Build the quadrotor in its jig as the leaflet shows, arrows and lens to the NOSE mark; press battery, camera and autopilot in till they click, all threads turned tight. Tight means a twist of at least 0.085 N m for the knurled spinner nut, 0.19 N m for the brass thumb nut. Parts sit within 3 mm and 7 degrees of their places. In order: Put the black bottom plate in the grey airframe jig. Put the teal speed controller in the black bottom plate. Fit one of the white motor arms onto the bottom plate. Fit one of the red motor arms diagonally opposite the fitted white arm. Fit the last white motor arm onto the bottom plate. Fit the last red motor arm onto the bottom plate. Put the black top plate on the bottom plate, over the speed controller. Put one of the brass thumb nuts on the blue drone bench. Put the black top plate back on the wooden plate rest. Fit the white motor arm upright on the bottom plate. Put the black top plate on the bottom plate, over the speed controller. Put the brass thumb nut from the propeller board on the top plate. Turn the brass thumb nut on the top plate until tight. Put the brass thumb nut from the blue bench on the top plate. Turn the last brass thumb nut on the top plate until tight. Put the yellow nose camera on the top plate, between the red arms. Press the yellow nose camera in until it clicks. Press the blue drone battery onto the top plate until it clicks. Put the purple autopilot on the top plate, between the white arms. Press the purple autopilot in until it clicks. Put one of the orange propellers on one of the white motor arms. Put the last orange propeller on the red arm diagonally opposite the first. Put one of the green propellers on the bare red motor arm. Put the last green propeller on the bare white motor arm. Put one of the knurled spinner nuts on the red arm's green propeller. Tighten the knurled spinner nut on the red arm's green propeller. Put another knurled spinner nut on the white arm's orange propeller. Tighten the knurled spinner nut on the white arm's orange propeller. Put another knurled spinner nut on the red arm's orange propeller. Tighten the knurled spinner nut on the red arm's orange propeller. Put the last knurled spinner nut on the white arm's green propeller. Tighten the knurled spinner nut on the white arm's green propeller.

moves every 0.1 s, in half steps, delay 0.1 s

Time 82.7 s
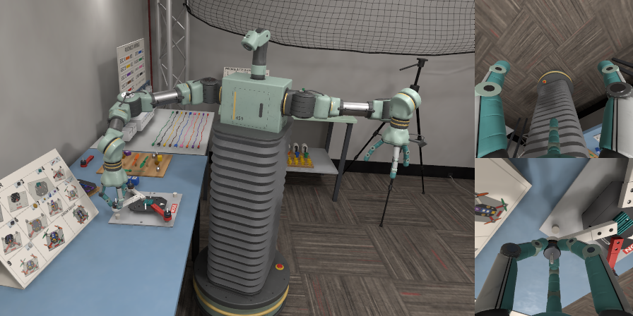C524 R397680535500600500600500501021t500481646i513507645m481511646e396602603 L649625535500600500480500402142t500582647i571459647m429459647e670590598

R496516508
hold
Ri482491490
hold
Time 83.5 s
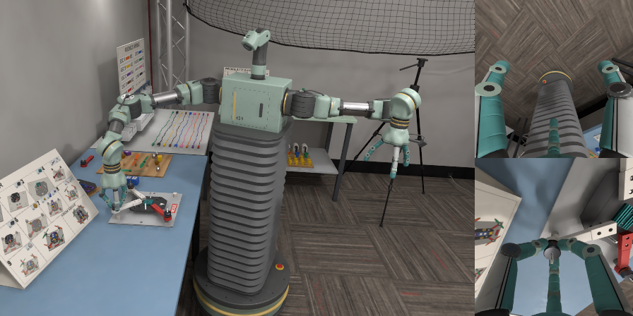C524 R397683536500600500600500491021t500481646i513507646m481511646e396604603 L649625535500600500480500402142t500582647i571459647m429459647e670590598

R498510502
R498512502
R500512502
R500512502
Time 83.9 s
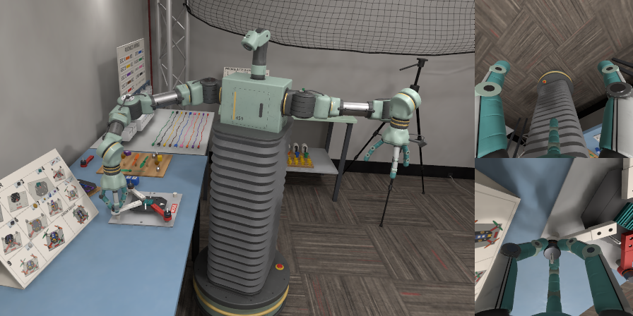C524 R396685536500600501599500489021t500481646i513507646m481511646e396605603 L649625535500600500480500402142t500582647i571459647m429459647e670590598

R500512502
R500512502
R500512502
R500508502
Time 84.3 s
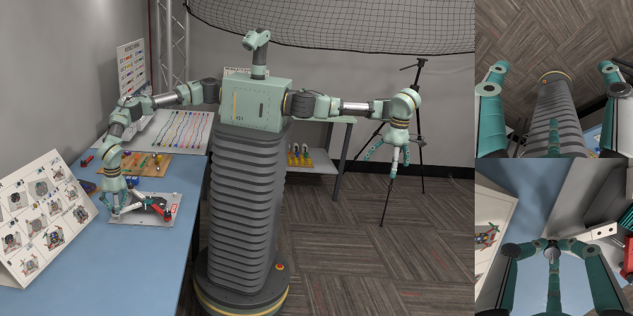C524 R396687536501600501599500489021t500481646i513507645m482511646e397606602 L649625535500600500480500402142t500582647i571459647m429459647e670590598

hold
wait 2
R498500504500502500500
R498500506500504500500
hold
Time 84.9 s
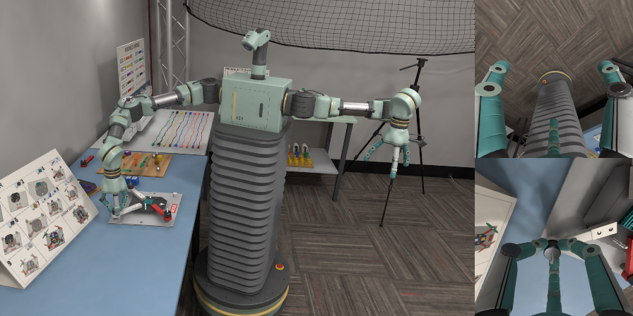C524 R396688536500600501599500489021t500481646i513507645m482511646e397607602 L649625535500600500480500402142t500582647i571459647m429459647e670590598

Rt500511495i486494493m515491492
R498498504t500504499i495498498m505497498
Rt500499500i501500500m499500500
Rt500498500i502501500m498501500
R500496502t500497500i503501500m498501500
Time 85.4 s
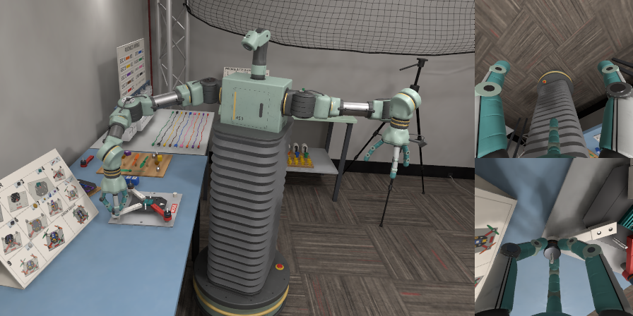C524 R396688536500600501599500488025t500479646i514508646m480513647e397607603 L649625535500600500480500402142t500582647i571459647m429459647e670590598

R500484502t500496500i504502500m497502500
R500468502t500495500i509505501m496502500
R498448504m497501500
R496434510500496502500i505503501m500499500
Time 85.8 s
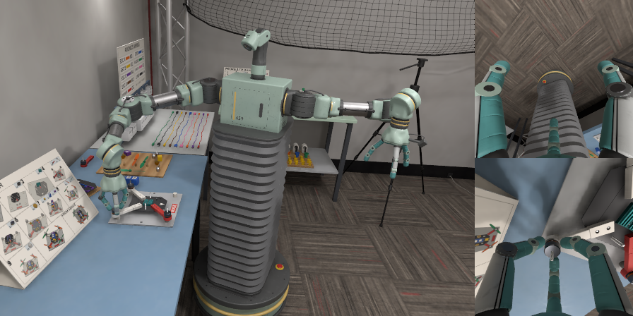C524 R396685536500600501599500487037t500474646i522512646m476514646e396605603 L649625535500600500480500402142t500582647i571459647m429459647e670590598

R484438528500486502500
R467448550500474502500m501499500
R447462581500458502500
R429470607500444502500
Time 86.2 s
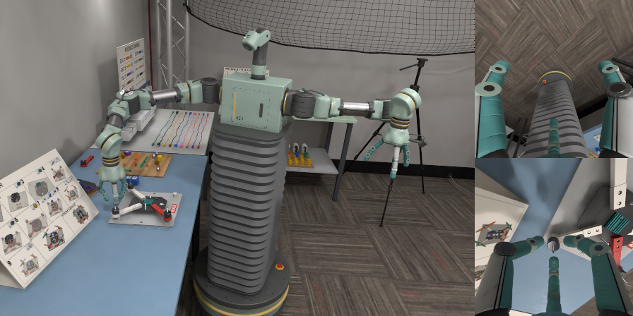C524 R392676542499600501600501498037t500473646i523513647m477513646e393599610 L649625535500600500480500402142t500582647i571459647m429459647e670590598

R417478629502432504500
R408482639502426504500
R408486643502424504500
R406490643502424504500
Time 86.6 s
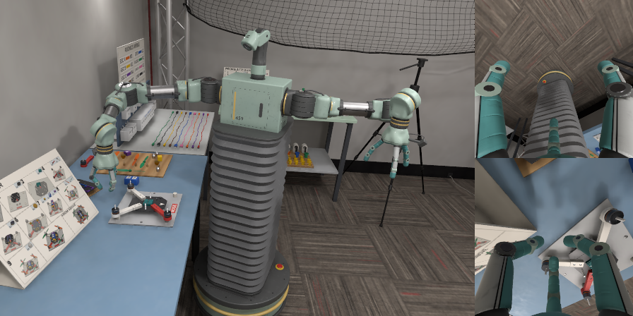C524 R379673562497600500594503535037t500473646i523513647m477513646e387595629 L649625536500600500480500402142t500582647i571459647m429459647e670590598

R408492643504422504500
R406494643504422506500
R406496643506422506500
R406498645506422506500
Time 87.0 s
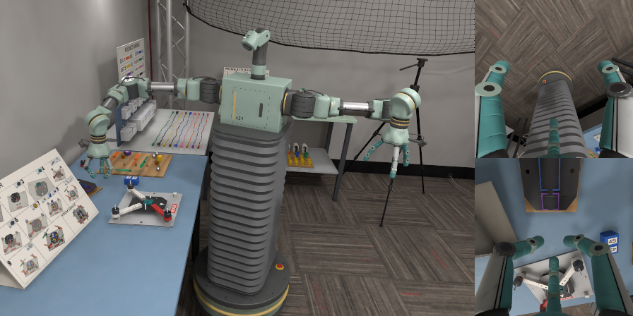C524 R364672583494600500572504570037t500473646i523513647m477513646e386594649 L649625535500600500480500402142t500582647i571459647m429459647e670590598

R406500643506422506500
R408500643506422506500
R408502643508424506500
R406504643508424506500
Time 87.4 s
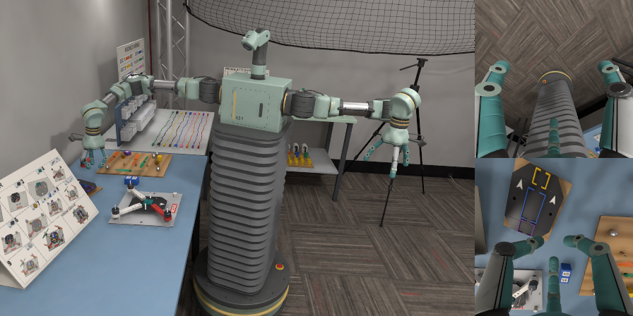C524 R349673605491600500537503593037t500473646i523513647m477513646e388594664 L649624535500600500480500402142t500582647i571459647m429459647e670590598

R406508643508424504500
R406510643508422504500
R408512643510422506500
R410514641510424506500
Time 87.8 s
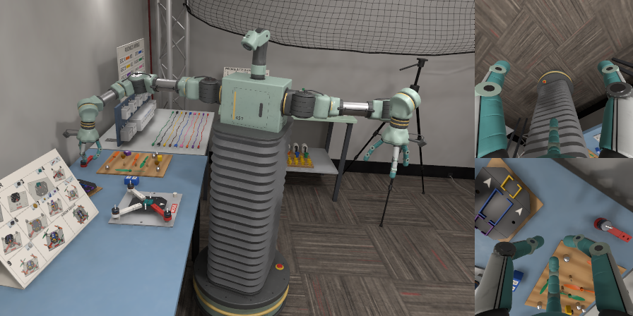C524 R337674625489599500503500600037t500473646i523513647m477513646e390594671 L649624535500600500480500402142t500582647i571459647m429459647e670590598

R416518631510428506500
R425524619510436506500
R443532589508452504500
R461534560504468504500
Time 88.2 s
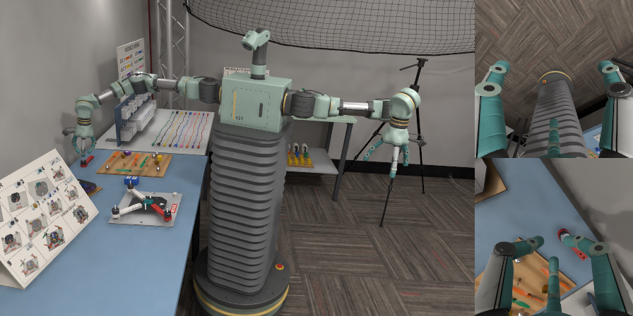C524 R322679646486599501463494593037t500473646i523513647m477513646e390594672 L649624536500600500480500402142t500582647i571459647m429459647e670590598

R480528532502482502500
R492518516
hold
hold
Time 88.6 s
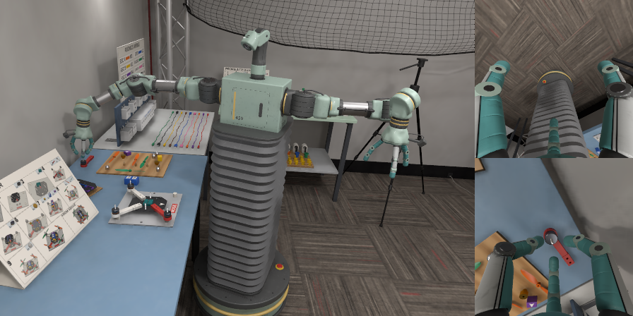C524 R320683650486599500456493589037t500473646i523513647m477513646e390596669 L649624535500600500480500402142t500582647i571459647m429459647e670590598

hold
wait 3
R502496498
hold
hold
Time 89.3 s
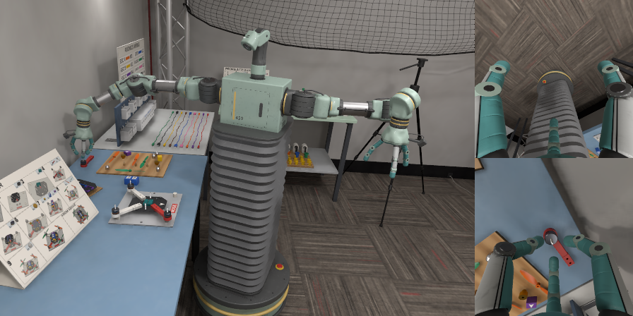C524 R320683650485599500456493589037t500473646i523513647m477513646e390596669 L649624535500600500480500402142t500582647i571459647m429459647e670590598

hold
hold
R502516500500502502500
R502536500
R502556500
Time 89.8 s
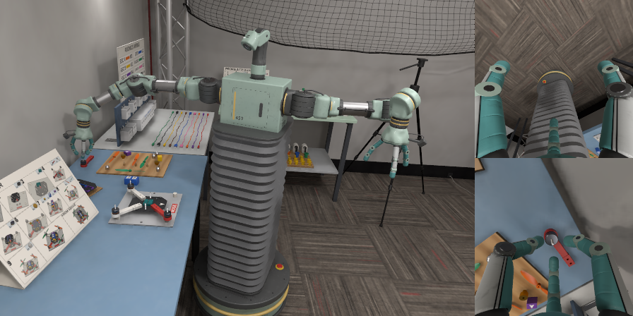C524 R320684650485599500456493590037t500473646i523513647m477513646e389596669 L649624535500600500480500402142t500582647i571459647m429459647e670590598

R500560502
R500548500
R500528502
R502512502
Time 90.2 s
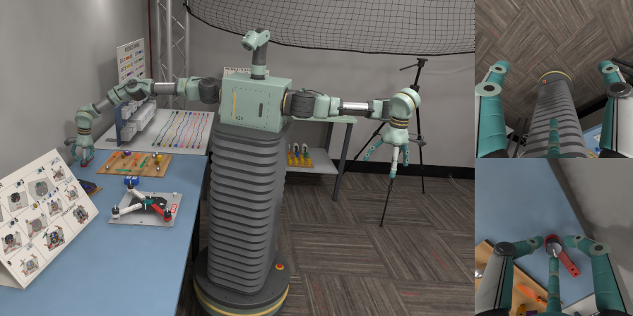C524 R319693649485599501457493590037t500473646i523513647m477513646e388600663 L649624535500600500480500402142t500582647i571459647m429459647e670590598

hold
hold
Rt500504500i496498500m503498500
Ri495498500m504498500
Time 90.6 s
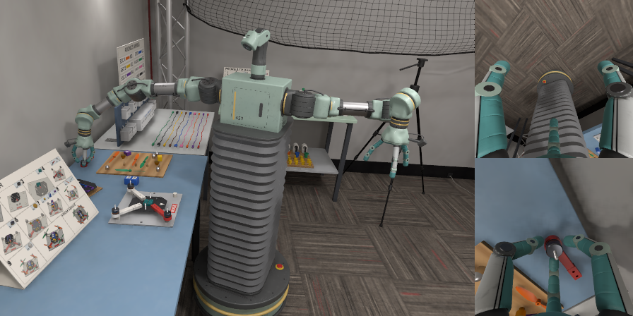C524 R320694650485599501457493590036t500474646i523513647m477513646e388600663 L649624536500600500480500402142t500582647i571459647m429459647e670590598

Rt500505500i495497500m504498500
Rt500505500i495497499m504498500
Rt500504500i495497499m504498500
Rt500505500i499500500m504498500
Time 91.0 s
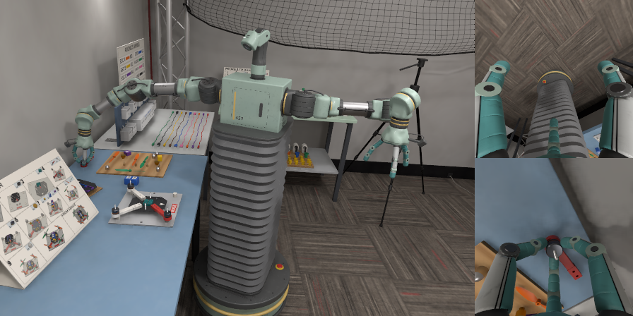C524 R320694650485599501457493590026t500480647i518510647m482511647e388600663 L649624535500600500480500402142t500582647i571459647m429459647e670590598

Rt500503499i495497498m504498498
Rt500509496i487493493m511493494
Rt500513493i481489489m517490490
Rt500510495i485491492m513492493
hold
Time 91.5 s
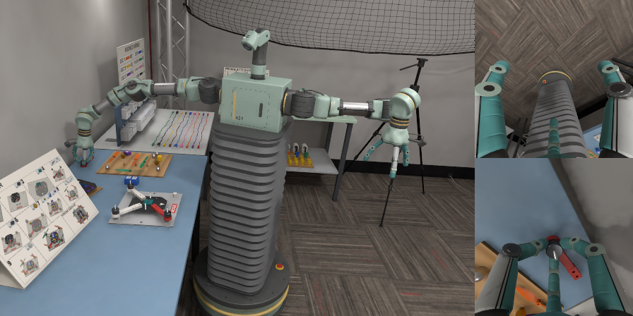C524 R320694650485599501457493590023t500482646i517510646m483510646e388600663 L649624535500600500480500402142t500582647i571459647m429459647e670590598

Ri486492493
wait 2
R502484500
R506470500500498500500
R520458490502490500500
R542454480502480498500
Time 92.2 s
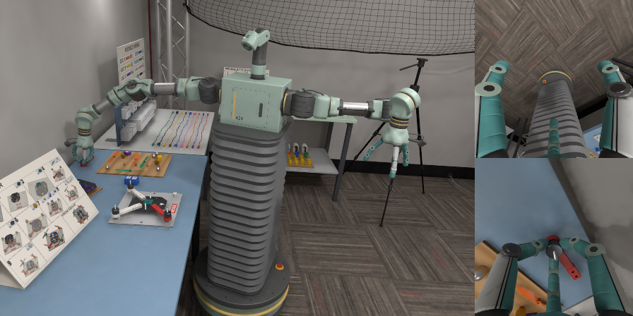C524 R320692649485599501456493590023t500481646i517510646m482510646e389598666 L649624535500600500480500402142t500582647i571459647m429459647e670590598

R572450465504464496500
R601450451504448494500
R623450439504434494500
R635452432504428494500t500511495i485491492m515493493
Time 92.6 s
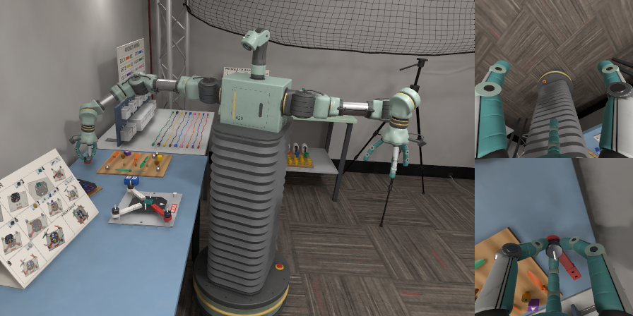C524 R331685644487599500440492579023t500481646i517510646m482510646e393593678 L649624536500600500480500402142t500582647i571459647m429459647e670590598

R641456428504424492500t500512494i483490491m517492491e523482556
R645460428504422492500t500514493i481489489m519491490e520490542
R647464426504422492500m519490489
R647468428502422492500t500514493
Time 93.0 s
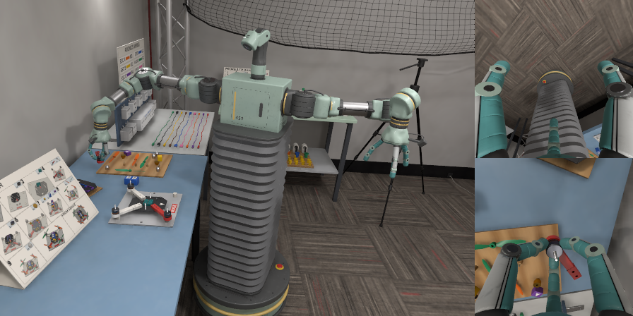C524 R352678633490600498413493549022t500482646i517510646m483510646e396591686 L649625535500600500480500402142t500582647i571459647m429459647e670590598

R649470428502422492500
R649474428500420492500
R649476426498420494500
R649478426498420494500
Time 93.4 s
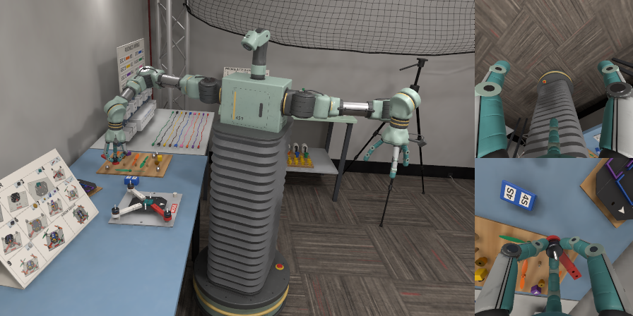C524 R375674621495600496400496509022t500482646i517510646m483510646e396589686 L649624535500600500480500402142t500582647i571459647m429459647e670590598

R647480428496422494500t500511495i483490491m516492492
R647482428496422494500t500509496i486492493m514494494
R647486428496422496500
R649488428494420496500m514493493
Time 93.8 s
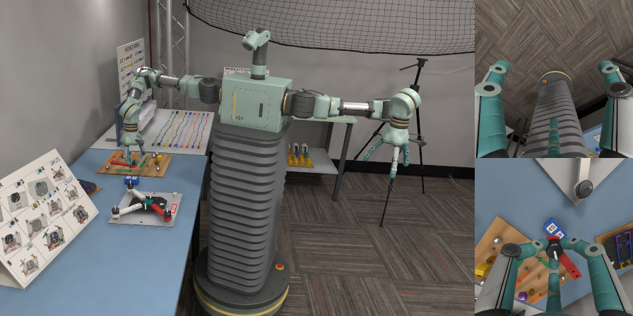C524 R398671609500600493406498467023t500482646i517510646m483510646e393591678 L649625535500600500480500402142t500582647i571459647m429459647e670590598

R649494428494420498500
R649498428492420496500e467536380
R647506428492422498500e472538362
R645512428490422498500e480540348
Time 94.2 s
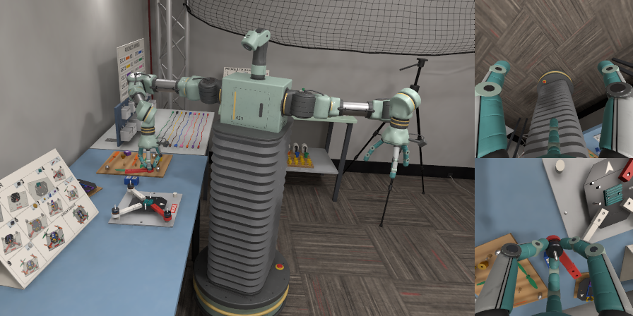C524 R421671598505599491428497431023t500482646i517510646m483510646e388596661 L649625535500600500480500402142t500582647i571459647m429459647e670590598

R635526434490428498500e490540344
R621540441490436498500e502548354 L500498502
R588552459492452498500
R558556475496470500500t500511495i484491492m516492492
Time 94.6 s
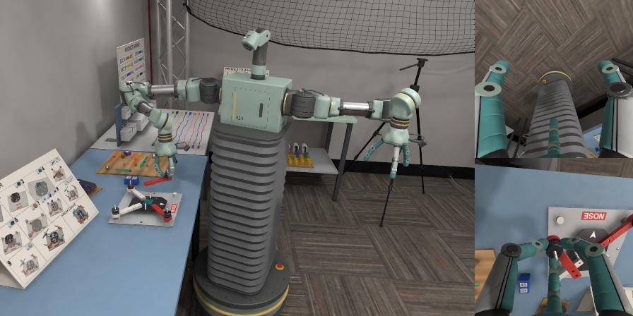C524 R442675587509599489459494409023t500482646i517510646m483510646e387603638 L649625535500600500480500402142t500582647i571459647m429459647e670590598

R528546488498484500500t500512494i482489490m518491490
R512530496498494500500t500514493i481488489m520490489
Rt500509496i486492493m514493493
hold
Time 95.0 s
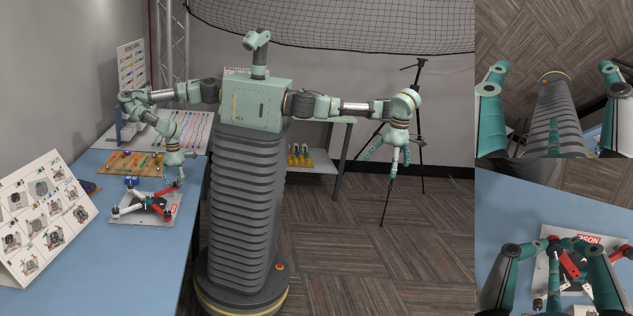C524 R447682584510599489469493405022t500482646i517509646m483510646e388607633 L649625535500600500480500402142t500582647i571459647m429459647e670590598

hold
hold
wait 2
R498498504
R498498506
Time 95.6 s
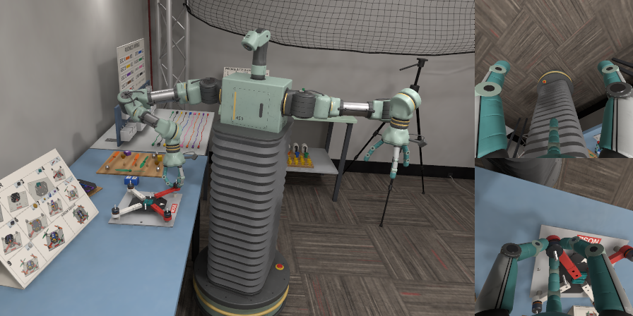C524 R448683584510599488469492405023t500482646i517510646m483510646e388607633 L649625535500600500480500402142t500582647i571459647m429459647e670590598

hold
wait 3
R498500502
R498502506
R498504508500498500500
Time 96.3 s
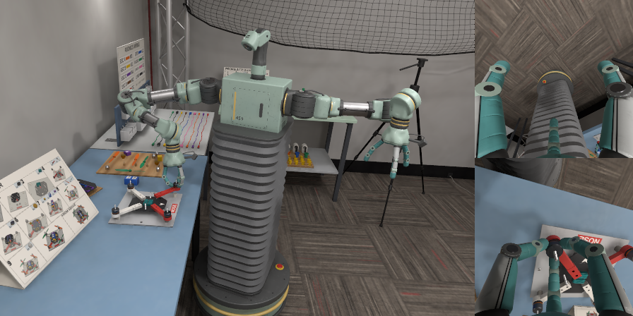C524 R447683584510599488469492405023t500482646i517510646m483510646e388607634 L649625535500600500480500402142t500582647i571459647m429459647e670590598

R498504508
R500504506
R500506504
R500508504
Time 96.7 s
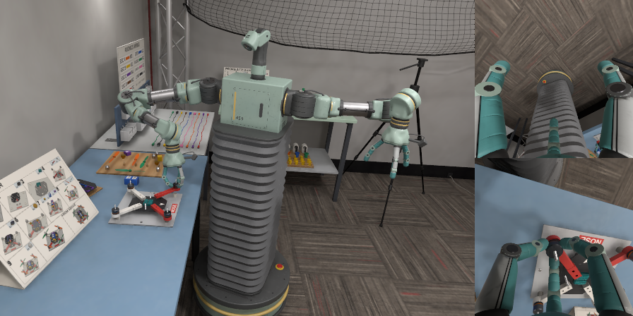C524 R447684585511599489469492405023t500482646i517510646m483510646e388608634 L649625535500600500480500402142t500582647i571459647m429459647e670590598

R500510502
R500510502
R500510502
R498510502
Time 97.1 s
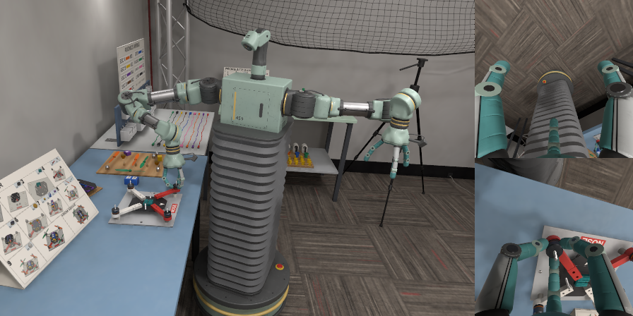C524 R447686585510599489469492405023t500481646i517509646m483510646e388609634 L649625535500600500480500402142t500582647i571459647m429459647e670590598

R498512502
R498510502
hold
hold
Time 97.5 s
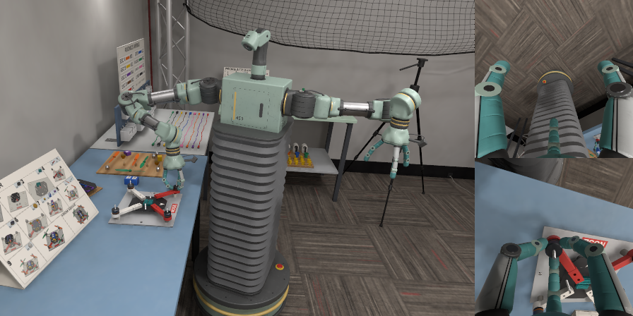C524 R447687585510599488469492405023t500480647i517508646m483510645e388609634 L649625535500600500480500402142t500582647i571459647m429459647e670590598

Rt500512494i485494493
R500498502t500514493i482492491m516493492
Rt500515493m516492492
hold
hold
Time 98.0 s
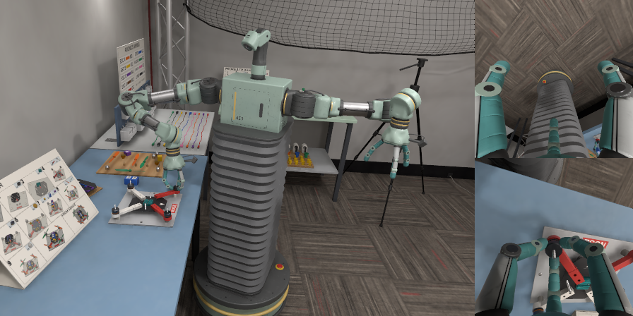C524 R447687585510599488469492405023t500481646i517508646m484510645e388609634 L649625535500600500480500402142t500582647i571459647m429459647e670590598

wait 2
R500490502t500516492i480491490m518491491
R500482502
R500476502t500513493i483493491m515492492
R500474502t500510495i486494494m512493494
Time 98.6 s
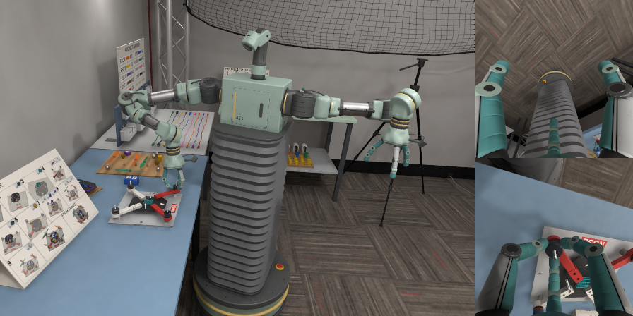C524 R447685585510599488469492405022t500482646i517510646m483510646e388609634 L649625535500600500480500402142t500582647i571459647m429459647e670590598

R500478502m513493494
R500482502
Ri486492493
hold
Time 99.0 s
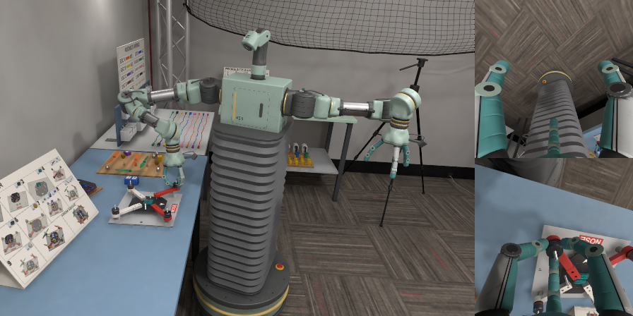C524 R447683585510599489469492405023t500482646i516510646m482510646e388607634 L649625535500600500480500402142t500582647i571459647m429459647e670590598

R500496502
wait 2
R498500502500498500500
R498504502500494500500
R498508502
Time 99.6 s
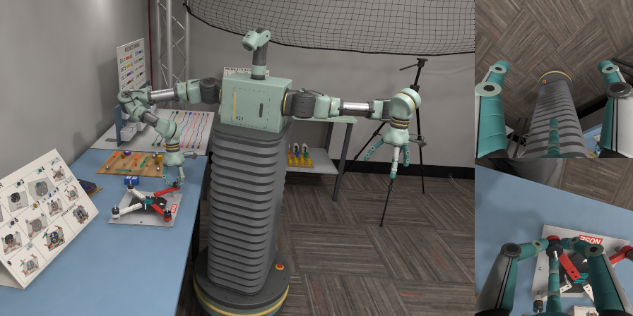C524 R447683585511599489470492405023t500482646i517510646m482510646e388607634 L649625535500600500480500402142t500582647i571459647m429459647e670590598

R500508502m515494493
R500508502
R500508502500498500500
R498508502
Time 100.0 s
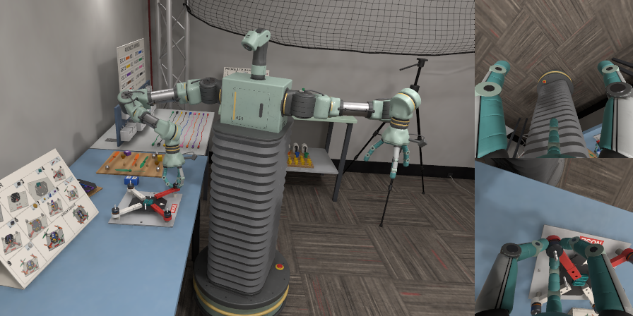C524 R447684585511599489472493404023t500482646i517510646m483511646e388608634 L649625535500600500480500402142t500582647i571459647m429459647e670590598

R498510502
R498512502
R500514502
R500512502
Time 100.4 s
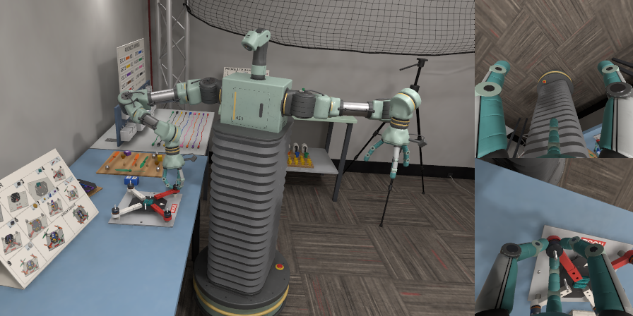C524 R447686585511599489472492404023t500482646i517510646m483510646e388609634 L649625535500600500480500402142t500582647i571459647m429459647e670590598

hold
hold
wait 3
R502498502500502500500
hold
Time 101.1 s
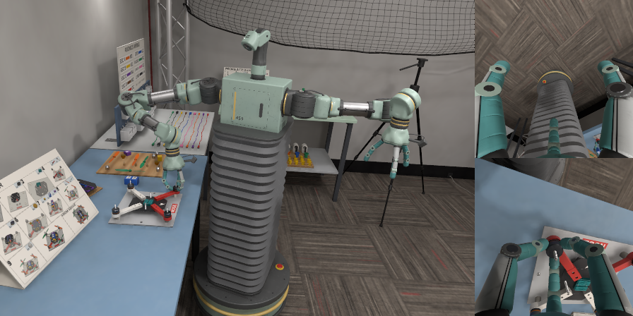C524 R447687585511599489472493404023t500482646i517510646m483511646e388609634 L649625535500600500480500402142t500582647i571459647m429459647e670590598

Rt500507497i489493495m511495495
Rt500502499i496498499m504498499
Rt500499500i501500500m499500500
R500498502t500498500i502501500m498501500
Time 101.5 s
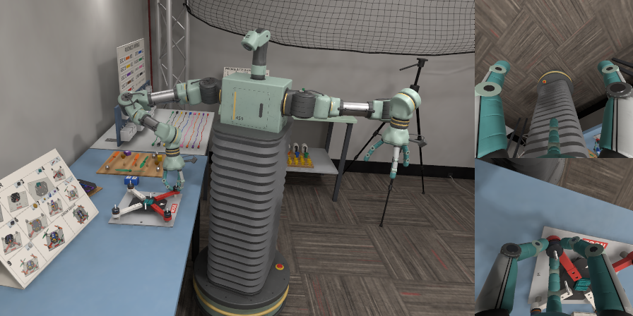C524 R447687585511599489472493404024t500481646i517510647m482511646e388609633 L649625535500600500480500402142t500582647i571459647m429459647e670590598

R500498502t500497500i503501500m497502500
Rt500496500i503502500m497502500
Rt500495500i504502499m496502500
Rt500496500
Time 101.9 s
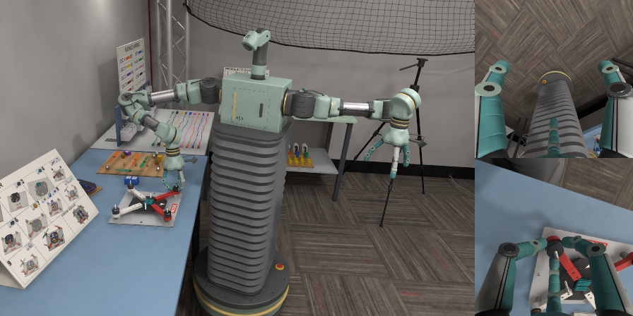C524 R447687585511599489472493404032t500477646i521512647m479513646e388609633 L649625535500600500480500402142t500582647i571459647m429459647e670590598

Rt500497501i502501500
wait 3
R500496502
R500490502
R500482502t500496500i504502500m497501501
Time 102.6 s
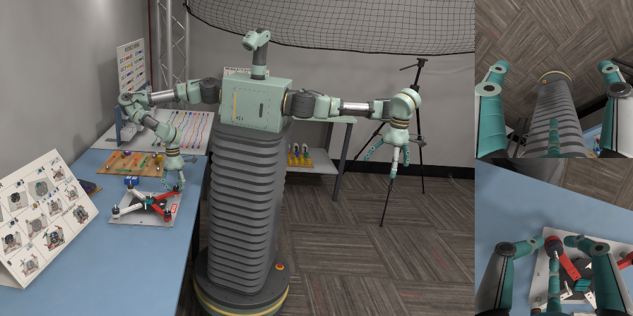C524 R447687585511599489472493404038t500473647i523514647m477514646e388609633 L649625535500600500480500402142t500582647i571459647m429459647e670590598

R498472502t500487500i511506500m489506501
R498466502t500480500i518510500m483510500
R492462502500504500500t500475500i522513500m478513500
R482462504500508500500t500474500i523514500m476513500
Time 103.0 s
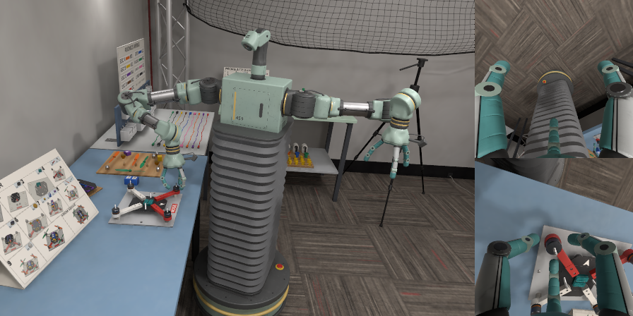C524 R447683585511599489472493404067t500458647i536521647m465521647e388607634 L649625535500600500480500402142t500582647i571459647m429459647e670590598

R466464504502516498500t500474500i524514500m476514500
R450466503502522498500t500474499i524514499m476514499
R430470503504530498500t500485500m483510499
R416474503506536498500t500493500i509505499
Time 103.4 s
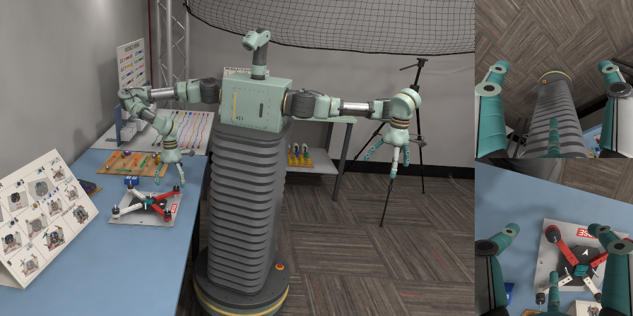C524 R442678585510599489464494407136t500424647i566538647m434538647e387603640 L649625535500600500480500402142t500582647i571459647m429459647e670590598

R404480503506542500500t500495500
R398484503508546500500t500496499
R394488505506546500500t500499499
R392490505506548500500t500501500
